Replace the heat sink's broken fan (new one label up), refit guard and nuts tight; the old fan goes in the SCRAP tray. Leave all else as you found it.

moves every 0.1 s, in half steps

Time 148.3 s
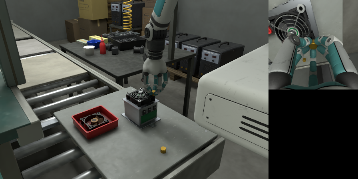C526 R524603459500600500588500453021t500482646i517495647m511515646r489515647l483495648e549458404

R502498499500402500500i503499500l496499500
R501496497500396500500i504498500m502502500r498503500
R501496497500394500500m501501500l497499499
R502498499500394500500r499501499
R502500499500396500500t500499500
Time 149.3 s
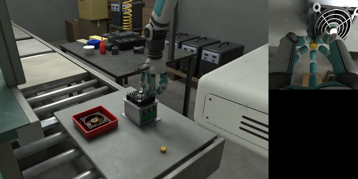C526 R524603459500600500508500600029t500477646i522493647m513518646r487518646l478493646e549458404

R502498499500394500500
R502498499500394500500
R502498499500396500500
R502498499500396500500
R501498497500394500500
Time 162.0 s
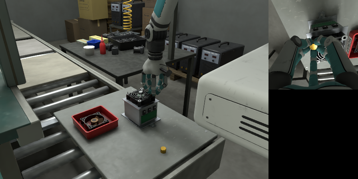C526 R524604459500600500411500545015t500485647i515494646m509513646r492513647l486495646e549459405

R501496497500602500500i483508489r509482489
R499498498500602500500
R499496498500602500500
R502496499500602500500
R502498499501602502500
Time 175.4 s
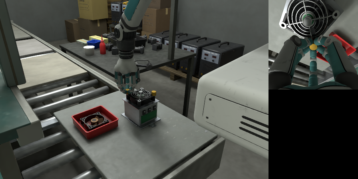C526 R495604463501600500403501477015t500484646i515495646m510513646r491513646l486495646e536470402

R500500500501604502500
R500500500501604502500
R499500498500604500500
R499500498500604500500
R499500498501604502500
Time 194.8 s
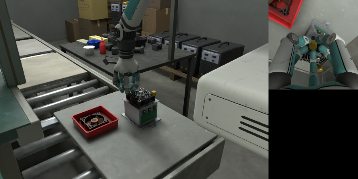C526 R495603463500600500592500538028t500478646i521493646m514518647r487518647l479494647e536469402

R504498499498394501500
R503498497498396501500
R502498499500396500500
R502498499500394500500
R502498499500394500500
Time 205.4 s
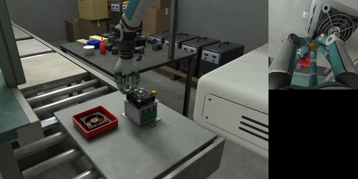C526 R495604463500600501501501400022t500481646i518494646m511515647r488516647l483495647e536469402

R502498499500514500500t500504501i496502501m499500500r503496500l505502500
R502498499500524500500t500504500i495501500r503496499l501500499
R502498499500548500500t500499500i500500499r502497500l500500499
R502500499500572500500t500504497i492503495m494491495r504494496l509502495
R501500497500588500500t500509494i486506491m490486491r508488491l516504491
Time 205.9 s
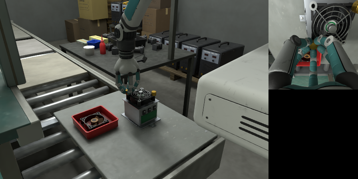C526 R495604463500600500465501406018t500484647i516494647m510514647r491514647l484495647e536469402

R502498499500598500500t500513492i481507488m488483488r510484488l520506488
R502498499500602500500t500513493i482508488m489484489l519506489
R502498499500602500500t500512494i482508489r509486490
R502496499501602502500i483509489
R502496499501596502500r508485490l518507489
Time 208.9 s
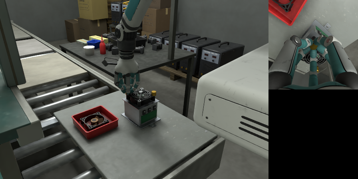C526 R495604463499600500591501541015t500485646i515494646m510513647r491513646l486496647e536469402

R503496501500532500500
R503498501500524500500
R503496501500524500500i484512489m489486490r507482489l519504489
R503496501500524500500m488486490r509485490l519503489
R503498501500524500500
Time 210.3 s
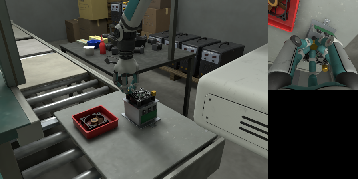C526 R495604462500600500599500513017t500485646i517498647m511513647r488511646l485496647e536470402

Rt500499499i501500499m500500499r500500499l500499499
Rm500501499r500501499l500499499
Rt500496499i503499499m502503499r498503499l497498499
Rt500494501i504498500m503505500r498506500l494497500
Rt500495501i503497500m502504500
Ri502497501r500504501
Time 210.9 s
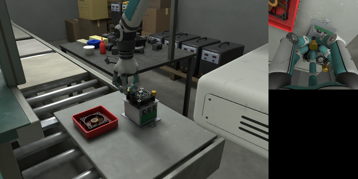C526 R495604463500600500599500513029t500478646i521495646m514518647r486517646l479493646e536470402

Rm499501500l499500500
Rm499500500
Ri500499500
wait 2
R502498499500498500500
R502498499500494500500
R502498499500490500500
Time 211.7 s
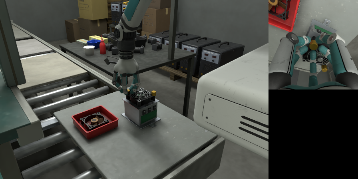C526 R495604463500600500599500516029t500478646i521493647m513518647r486518646l478493646e536470402

R502498499500482500500
R502498499501458502500
R502498499501436502500
R504496500500422500500
R504496500500422500500
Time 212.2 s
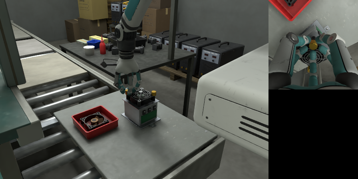C526 R495604463500600500577500563029t500478646i521493647m513518647r486518646l478493646e536469402

R503496501500450500500
R502498499500482500500
hold
hold
R502498499500502500500t500501500i498500500m499499500r501499500l501500500
R502500499500504500500t500504500i495501500m497496500r503497500l505501500
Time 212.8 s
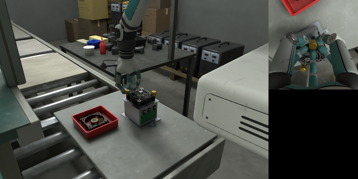C526 R495604463500600500567500574029t500478646i521493647m513518647r486518646l479493646e536469402

R502500499500506500500
R502498499500508500500t500504500i495502500m497496500r503497500l505501500
R502496499500512500500t500504500i495502500m497496500r503496500l505502500
R502498499500524500500t500504500i495502500m497496500l505502500
R502498499500548500500t500499500i499500499m497495499r503496500l500500499
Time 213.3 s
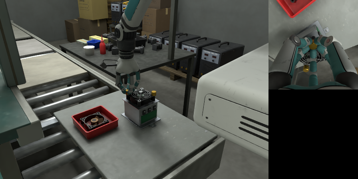C526 R495604463500600500576500565018t500483647i516495648m510513647r490514647l483495648e536470402

R502498499500566500500t500502498i495502497m497496497r502497498l505501497
R502500499500554500500t500508496i488505493m493491493r505491494l512503493
R501498497500538500500t500513494i483507490m489488490r508486490l519504490
R501498497500544500500t500513493i482507489m487487489r509484489l521504488
R501498497501558502500i483508489m486488489l520502488
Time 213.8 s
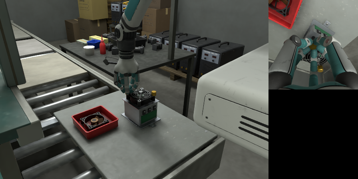C526 R495604463500600499598500522015t500484646i514494646m511510646r493514646l484498646e536470402

R502496499501568502500m484489489r507483490l520500489
R502496499500570500500i484510489m483490489r506483490l520498489
R502496499500570500500r505483490l521497489
R502496499500570500500
R502496499500570500500
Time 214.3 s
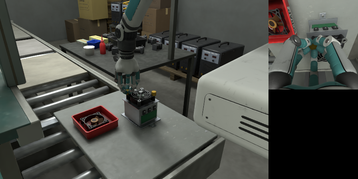C526 R495604463500600500591500459015t500484646i513493646m510511646r494514646l484498646e536470402

R502498499500564500500i484512489m484489489r504482490l521496489
R501498497500540500500i485513490r503481490l520501489
Rr501480490
hold
R499498498500502500500
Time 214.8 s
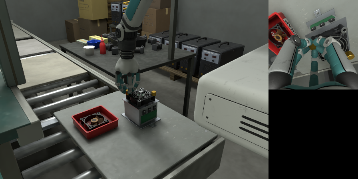C526 R495604463499600500575500434014t500485646i513495646m510510646r494515646l484495647e536470403

Ri486510490m484491490r500479490l522500488
hold
R502498499
Rm484492490r500478489
hold
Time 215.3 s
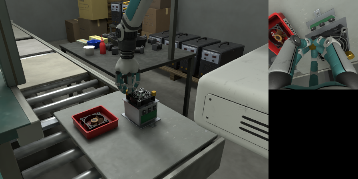C526 R495604463499600500574500433014t500484646i513496646m509511646r494514646l484495647e536470403

hold
R499498498500498500500t500510495i489507493m488492493r501481491l519502490
R499496496t500504498i495503497m495497497r501493497l509500496
Rt500499500i500499500m501500500r500501500l500501500
Rl499500500
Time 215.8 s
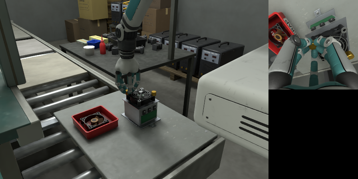C526 R495604463500600499575500434016t500483646i514496647m510512646r494516646l483495648e536469403

Ri500500499m500501500r499500500l499499500
R501496497t500499499i500501499m499501499
R501484497t500498499i502500499m500502499r497501499l498498499
R501470497t500493500i507498499m503506499r494504499l494498499
R505454491500496500500t500490501i511496500m506509500r492507500l491497500
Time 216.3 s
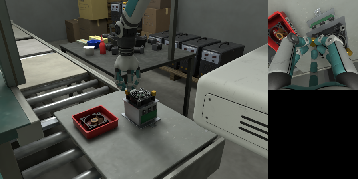C526 R495599462500600500575500434025t500478646i519494646m512515646r490518645l479493647e536467402

R513442484500492500500t500488501i513496501m507511501r491508501l490497500
R525432466500486500500t500488501i512496501m507511501r491509501l489497500
R534426452500480500500t500489500i511496500m507510500r492509500l489496499
R537430446500476500500t500493500i508497500m505507500r495507500l492497500
R536442449499476498500r497504500
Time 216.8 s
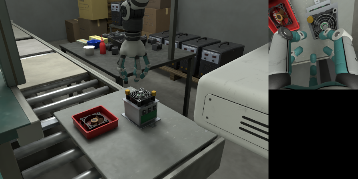C526 R502582452499600500585501448058t500462647i535489646m522529646r479530646l465489646e542448393

R530458458499482498500
R522470470500488500500
R512484482498494501500
hold
R502498499
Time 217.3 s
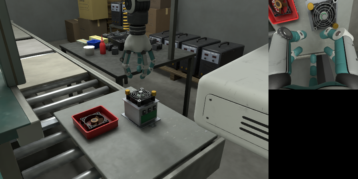C526 R506576446499600500589500455060t500462647i536488647m522530646r478531646l464488647e546440388

hold
hold
hold
hold
hold
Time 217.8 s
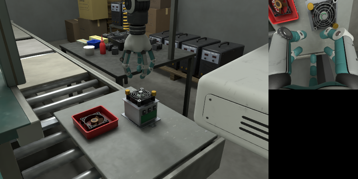C526 R506576446500600500589500454060t500462647i536488647m522530646r478531646l464488647e546440388

hold
hold
hold
hold
hold
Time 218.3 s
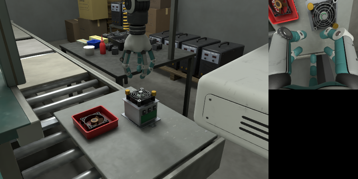C526 R506576446500600500589500454060t500462647i536488647m522530646r478531646l464488647e546440388

done
